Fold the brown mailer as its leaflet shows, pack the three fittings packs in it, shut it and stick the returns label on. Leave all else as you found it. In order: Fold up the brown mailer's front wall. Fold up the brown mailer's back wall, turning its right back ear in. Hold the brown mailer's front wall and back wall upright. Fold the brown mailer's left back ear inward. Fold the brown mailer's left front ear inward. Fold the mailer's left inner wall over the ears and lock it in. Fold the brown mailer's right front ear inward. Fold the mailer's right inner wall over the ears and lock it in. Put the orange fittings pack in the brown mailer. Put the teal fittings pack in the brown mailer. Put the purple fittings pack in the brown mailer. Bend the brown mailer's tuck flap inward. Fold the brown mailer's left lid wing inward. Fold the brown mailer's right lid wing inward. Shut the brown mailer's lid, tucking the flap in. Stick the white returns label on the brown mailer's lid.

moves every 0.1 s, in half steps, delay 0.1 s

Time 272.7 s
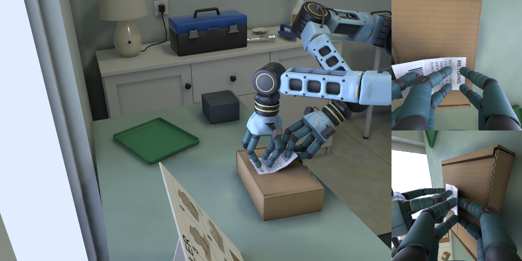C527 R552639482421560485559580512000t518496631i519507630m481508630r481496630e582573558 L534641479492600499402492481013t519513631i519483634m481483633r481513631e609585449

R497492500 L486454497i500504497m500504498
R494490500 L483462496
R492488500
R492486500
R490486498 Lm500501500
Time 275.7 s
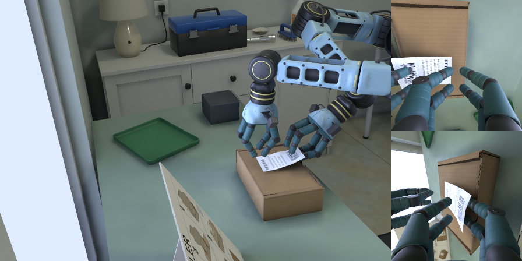C527 R557639483424563485562577512020t519484631i519520631m481516631r481484631e582573559 L531633478491600499402491481009t519513631i519487631m481487631r481513631e608582454

R550490516 L527500505500500497500
R543478529 L541502506
R532466547 L548502508500500494500
R514456566502500496500i500500499 L552502509502500493500
R498456578500498489500 L553502511502498493500
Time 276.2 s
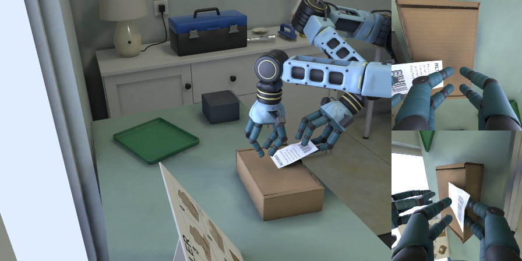C527 R566635489425564485563577512019t519484631i519518631m481516631r481484631e582570561 L536634479493600499402493481009t519513631i519487631m481487631r481513631e609581448

R474458587500498476500 L544502509502498493500
R451462597499496460500i500501500 L530502505
R431466605499494449500e524500668 L515500502500500497500
R421466611498492442500 L507500502
R416466613497492440500
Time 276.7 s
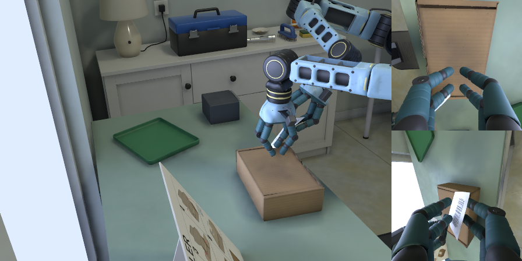C527 R558628507441579483578561515019t519484631i519519631m481516631r481484631e583566587 L543634480496600499402496480009t519513631i519487631m481487631r481513631e611580442

R416466610495492439500
R422468602495492445500
R434474585496492452500
R454480565497494465500
Ri500501501
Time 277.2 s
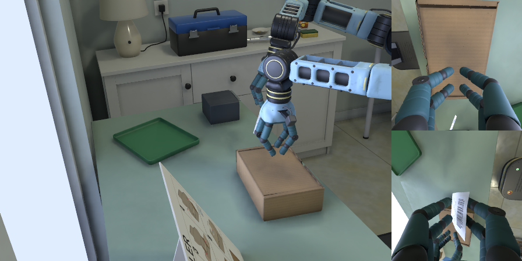C527 R541622529479596479595525518019t519484631i519519631m481516631r481484631e589571608 L543634480496600499402496480009t519513631i519487631m481487631r481513631e611580441

hold
R500498503
hold
hold
hold
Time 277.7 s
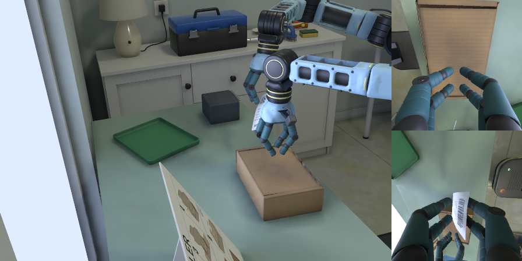C527 R540622531483596479596521519020t519484631i519520632m481516631r481484631e589572608 L543634480496600499402496480009t519513631i519487631m481487631r481513631e611580441

Ri500499499
R503498497
hold
hold
hold
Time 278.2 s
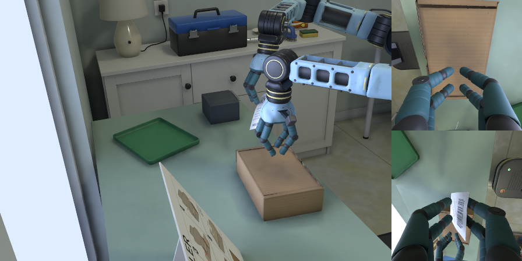C527 R540622531483596479596521519019t519484631i519519631m481516631r481484631e589572608 L543634480496600499402496480009t519513631i519487631m481487631r481513631e611580442

Rt500505500i500501500m500495500r500504500 L498494483
L491488467500500503500
Rt500505500m500495500r500504500 L488484451500500506500
R506496495500500503500t500505500m500495500r500504500 L485484446
R512490478501502518500t500505500m500495500r500504500 L485486446500502506500
